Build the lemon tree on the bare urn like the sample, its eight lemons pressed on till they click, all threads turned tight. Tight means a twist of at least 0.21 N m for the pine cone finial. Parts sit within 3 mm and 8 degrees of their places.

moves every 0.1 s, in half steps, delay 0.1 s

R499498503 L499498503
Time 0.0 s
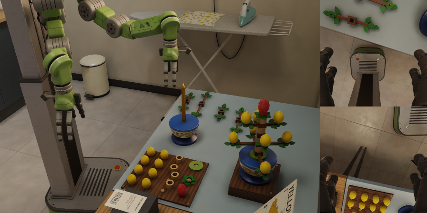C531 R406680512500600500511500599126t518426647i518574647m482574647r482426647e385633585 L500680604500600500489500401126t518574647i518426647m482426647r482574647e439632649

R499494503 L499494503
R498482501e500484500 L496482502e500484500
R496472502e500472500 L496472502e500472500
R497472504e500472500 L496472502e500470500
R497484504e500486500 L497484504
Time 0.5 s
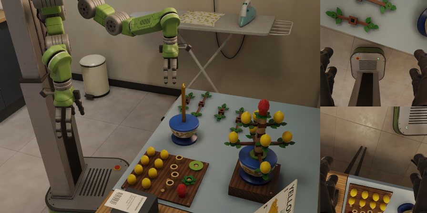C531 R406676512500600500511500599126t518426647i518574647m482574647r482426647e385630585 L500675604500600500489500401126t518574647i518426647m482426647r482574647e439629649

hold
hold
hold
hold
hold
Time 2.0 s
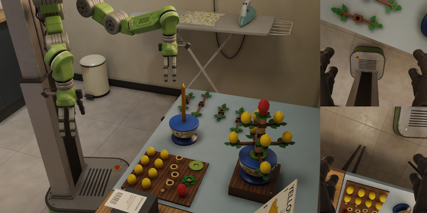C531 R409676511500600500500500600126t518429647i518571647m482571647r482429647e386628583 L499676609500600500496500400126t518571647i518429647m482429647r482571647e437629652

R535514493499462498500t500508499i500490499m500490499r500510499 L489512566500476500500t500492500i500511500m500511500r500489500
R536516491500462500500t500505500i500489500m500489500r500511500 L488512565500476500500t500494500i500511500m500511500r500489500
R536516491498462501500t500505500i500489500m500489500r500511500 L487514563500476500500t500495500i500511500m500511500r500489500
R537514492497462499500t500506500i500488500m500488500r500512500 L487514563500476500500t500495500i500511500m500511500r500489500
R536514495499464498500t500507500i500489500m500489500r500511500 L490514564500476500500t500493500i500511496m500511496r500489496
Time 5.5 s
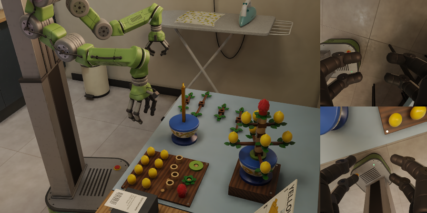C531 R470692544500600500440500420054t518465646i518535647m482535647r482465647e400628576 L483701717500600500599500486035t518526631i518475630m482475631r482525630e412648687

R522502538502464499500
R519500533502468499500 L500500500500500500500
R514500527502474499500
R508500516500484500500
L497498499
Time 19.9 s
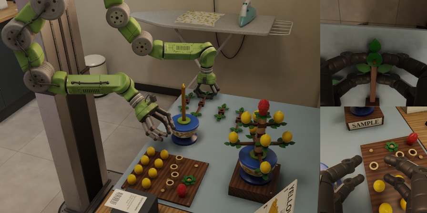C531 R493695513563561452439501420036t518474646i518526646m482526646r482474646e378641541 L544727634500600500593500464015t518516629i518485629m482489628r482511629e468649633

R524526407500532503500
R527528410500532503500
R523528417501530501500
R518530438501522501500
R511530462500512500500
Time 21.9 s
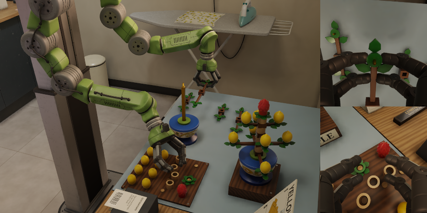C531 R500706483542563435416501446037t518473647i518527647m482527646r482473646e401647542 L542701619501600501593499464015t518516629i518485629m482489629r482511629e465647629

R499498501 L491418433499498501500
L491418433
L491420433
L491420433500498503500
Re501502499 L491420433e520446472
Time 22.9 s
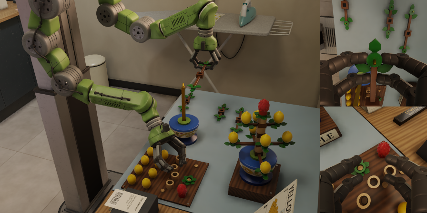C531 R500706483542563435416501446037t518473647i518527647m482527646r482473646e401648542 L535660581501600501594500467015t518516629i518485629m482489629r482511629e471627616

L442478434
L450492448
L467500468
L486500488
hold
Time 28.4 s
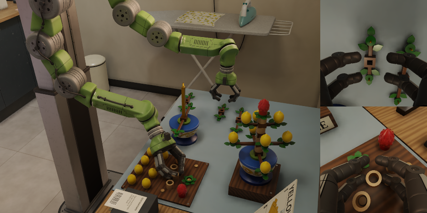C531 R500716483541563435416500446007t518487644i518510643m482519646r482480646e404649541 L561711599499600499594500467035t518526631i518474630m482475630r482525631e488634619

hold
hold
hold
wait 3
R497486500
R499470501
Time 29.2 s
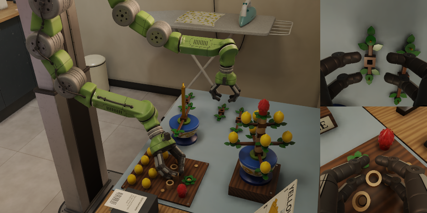C531 R500716483541563435416500446007t518487644i518510643m482519646r482480646e404649541 L561711599500600499594500467035t518526631i518474630m482475630r482525631e488634619

R501450507499496499500
R504436518500492500500
R506422535500486500500
R510414551500478500500
R513412560500474500500
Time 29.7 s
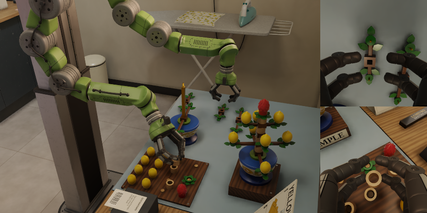C531 R501700489547563438420500440007t518487644i518510643m482519646r482480646e398647542 L561711599500600499594500467035t518526631i518474630m482475630r482525631e488634619

R513412560500474500500
R513410560499474499500
R514412561499474499500
R514414564500474500500
R516416565500474500500
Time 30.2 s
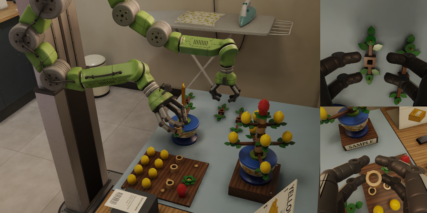C531 R506676506561563451437499422007t518487644i518510643m482519646r482480646e391641542 L561711599500600499594500467035t518526631i518474630m482475630r482525631e488634619

R516422571500472500500
R517428578500472500500
R518436582500474500500
R520442587500474500500
R521446591503474500500
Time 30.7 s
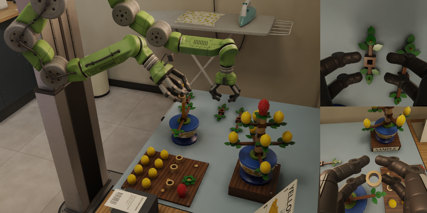C531 R511657527571563467458499409007t518487644i518510643m482519646r482480646e392637541 L561711599500600499594500467035t518526631i518474630m482475630r482525631e488634619

R520452589503474500500
R518466577500478500500
R513478560500482500500
R506488533
R501494510501496499500
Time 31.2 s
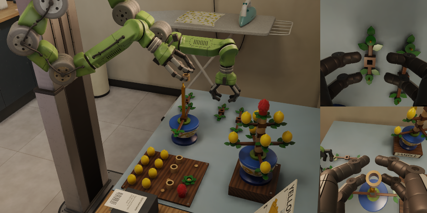C531 R516647547575563481477499403007t518487644i518510643m482519646r482480646e399635541 L561711599500600499594500467035t518526631i518474630m482475630r482525631e488634619

hold
R496500499
hold
hold
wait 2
R486512503
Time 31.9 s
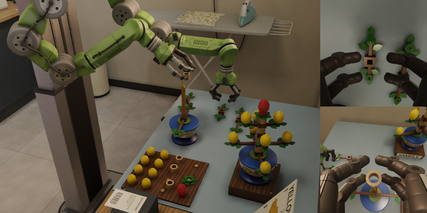C531 R516647547576563482478500403007t518487644i518510643m482519646r482480646e399635541 L561711599500600499594500467035t518526631i518474630m482475630r482525631e488634619

R474526505501500501500
R479532504
R489532500
R496534499
R499542499
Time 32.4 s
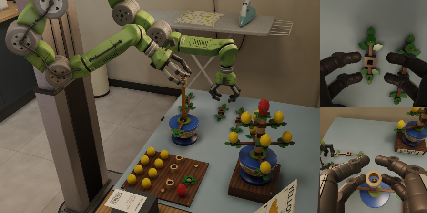C531 R513653548575563483478500403007t518487644i518510643m482519646r482480646e395636539 L561711599500600499594500467035t518526631i518474630m482475630r482525631e488634619

R500558500
R499574501
R497586500
R497588500
R497588500
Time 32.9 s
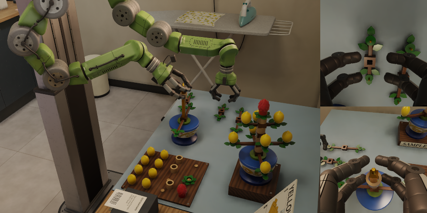C531 R513671548575564483477500403007t518487644i518510643m482519646r482480646e392640539 L561711599500600499594500467035t518526631i518474630m482475630r482525631e488634619

R496582501
R496564501
R497542500
R497520500
hold
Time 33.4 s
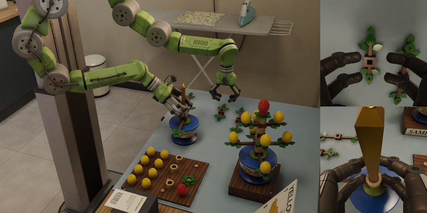C531 R513690548575563483477500403007t518487644i518510643m482519646r482480646e392644539 L561711599500600499594500467035t518526631i518474630m482475630r482525631e488634619

R497500500
hold
hold
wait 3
R497498500500500503500t500499500i500501500m500493497r500507497
R500498500501500507500t500494501i500507502m500499499r500501499
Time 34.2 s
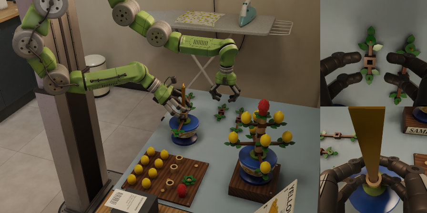C531 R513691548575564483478500403007t518487644i518510643m482519646r482480646e392644539 L561711599500600499594500467035t518526631i518474630m482475630r482525631e488634619

Rt500487502i500515503m500507500r500494500
Rt500486502i500517503m500509501r500491501
Rm500509501r500491501
Rm500505500r500495500
Rm500502500r500498500
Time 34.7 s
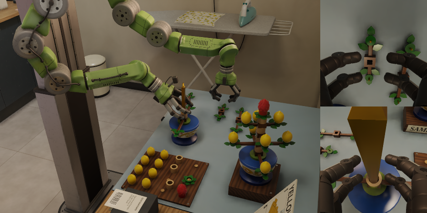C531 R513691548573566483477500403040t518472647i518527647m482528647r482472647e393644539 L561711599500600499594500467035t518526631i518474630m482475630r482525631e488634619

R493498501
R472490505
R449482508
R441476502501500504500
R444476490503500511500
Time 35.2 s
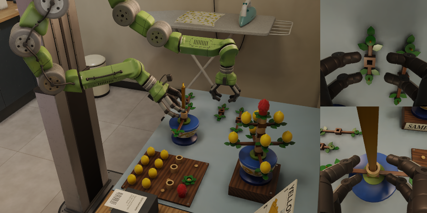C531 R506689549573566483478500403041t518471647i518529647m482529647r482471646e388643537 L561711599500600499594500467035t518526631i518474630m482475630r482525631e488634619

R455480477504500521500
R464484465505502531500
R474484459508502537500
R481484457508500537500
R490484455508500537500
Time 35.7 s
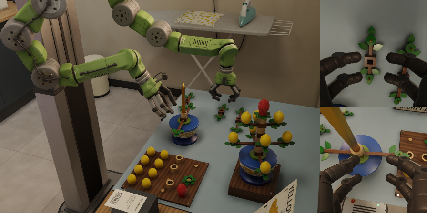C531 R495684541554583487477500403042t518471647i518529647m482529647r482471646e384638538 L561711599500600499594500467035t518526631i518474630m482475630r482525631e488634619

R497484453508500537500
R505484453508500537500
R515486452508500537500
R525486454508500537500
R531484454508500537500
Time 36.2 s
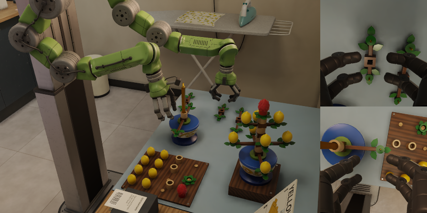C531 R496681529523597495478500402042t518471647i518529647m482529647r482471646e403633541 L561711599500600499594500467035t518526631i518474630m482475630r482525631e488634619

R529486458506502533500
R523488466505502528500
R512492480503500517500
hold
hold
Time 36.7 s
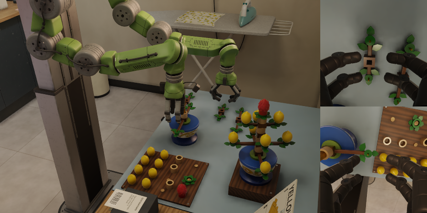C531 R502679520499600500477500403042t518471647i518529647m482529647r482471646e426625536 L562711598500600499594500467035t518526631i518474630m482475630r482525631e488634619

hold
hold
hold
hold
R499502501
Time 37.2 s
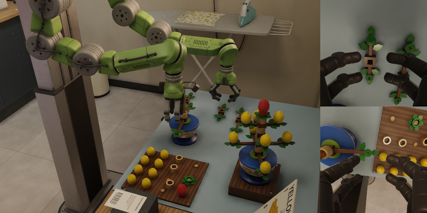C531 R502679520500600500477500403042t518471647i518529647m482529647r482471646e426625536 L561711599500600499594500467035t518526631i518474630m482475630r482525631e488634619

R499500501
hold
hold
hold
B503500500
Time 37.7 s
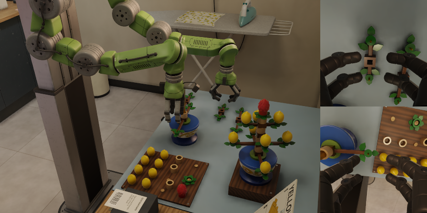C531 R502679520500600500478500403042t518471647i518529647m482529647r482471646e427625536 L561711599500600499594500467035t518526631i518474630m482475630r482525631e488634619

B513500500
B525500500
B534500500
B537500500
B535500500
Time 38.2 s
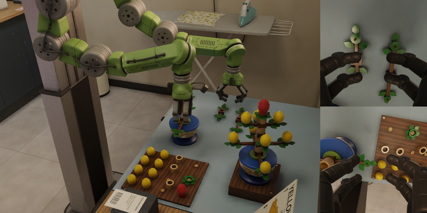C531 R511678516500600499477499403042t518471647i518529647m482529647r482471646e435625533 L571711594500600499594500467035t518526631i518474630m482475630r482525631e497634616

B525500500
B512500500
hold
hold
hold
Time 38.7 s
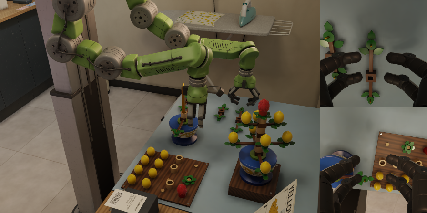C531 R521679513500600500478500403042t518471647i518529647m482529647r482471646e444625529 L580711591500600499594500467035t518526631i518474630m482475630r482525631e506634612

hold
hold
hold
hold
hold
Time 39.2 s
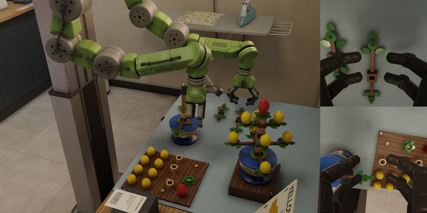C531 R521679512499600500477500403042t518471647i518529647m482529647r482471646e445625528 L580712590499600500594500467035t518526631i518474630m482475630r482525631e507634611

hold
R493496501 L491508503
L493522501501500499500
L496528501
L499522501
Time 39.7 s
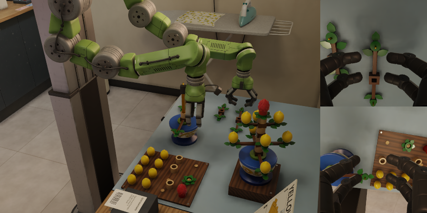C531 R520678513500600500477500403042t518471647i518529647m482529647r482471646e445625528 L579714591500600500594500467035t518526631i518474630m482475630r482525631e506634611

L497512500
hold
hold
hold
hold
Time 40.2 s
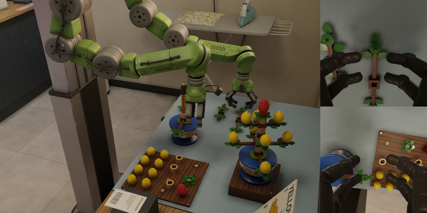C531 R520679512500600500477500403042t518471647i518529647m482529647r482471646e445625528 L579717591500600500594500467035t518526631i518474630m482475630r482525631e506635611

hold
L500498500
L500498500
hold
hold
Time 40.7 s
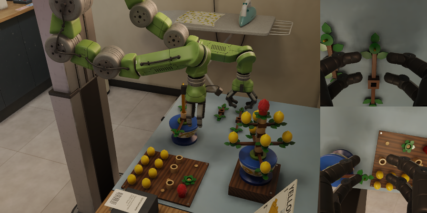C531 R520679512500600500477500403042t518471647i518529647m482529647r482471646e445625528 L579717591500600500594500467035t518526631i518474630m482475630r482525631e506635611

L497498500
hold
L499508499
L500526500
L500538500
L500538500
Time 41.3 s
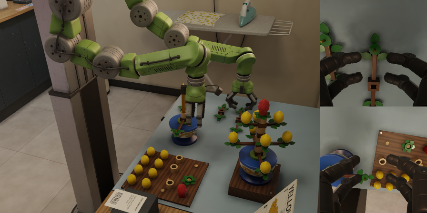C531 R520679512500600500477500403042t518471647i518529647m482529647r482471646e445625528 L579720591500600500594500467035t518526631i518474630m482475630r482525631e508635611

L499532499t500496500i500505500m500505500r500495500
L497522500
L497512500t500496500i500505500m500505500r500495500
Lt500497500i500505500m500505500r500495500
Li500505500m500505500r500495500
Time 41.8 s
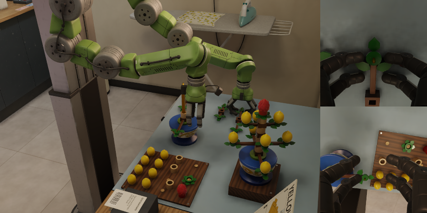C531 R520679512500600500477500403042t518471647i518529647m482529647r482471646e445625528 L580727591500600500594500467027t518522631i518479630m482479630r482521630e511634610

Lt500497500i500505500m500505500r500495500
Lt500497500i500505500m500505500r500495500
Lt500496500i500505500m500504500r500495500
Lt500501500i500499500m500504500r500495500
Lt500500499i500501500m500500501r500499500
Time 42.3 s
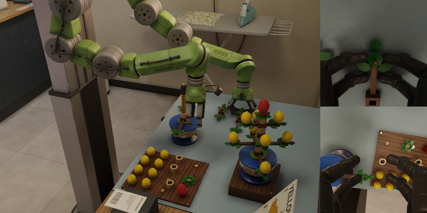C531 R520679512500600500477500403042t518471647i518529647m482529647r482471646e445625528 L580727591501600500594499467018t518519631i518484631m482486630r482513630e511634610

Lt500495497i500508496m500506496r500494496
Lt500489495i500516492m500513492r500487492
Lt500486493i500520488m500517489r500483489
Lt500488494i500519489
hold
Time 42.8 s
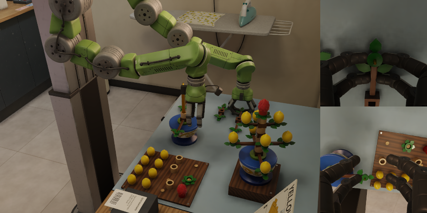C531 R520679512500600500477500403042t518471647i518529647m482529647r482471646e445625528 L580727591500600500594500467015t518517629i518486629m482489629r482511629e511634610

hold
L497490500
L496476501
L499462501
L499454501
L499452501
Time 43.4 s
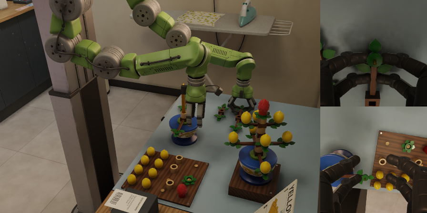C531 R520679512500600500477500403042t518471647i518529647m482529647r482471646e445625528 L579723591500600500594500467014t518516629i518486629m482489629r482511629e509635611

L497458500
L497474500
hold
hold
hold
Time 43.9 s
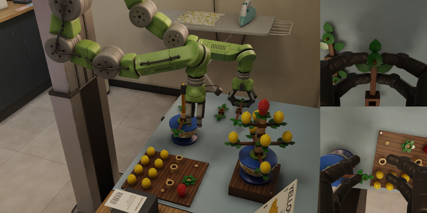C531 R520679512500600500477500403042t518471647i518529647m482529647r482471646e445625528 L579715591500600500594500467014t518516629i518486629m482489629r482511629e506635611

hold
B491500500
B475500500
B462500500
B457500500
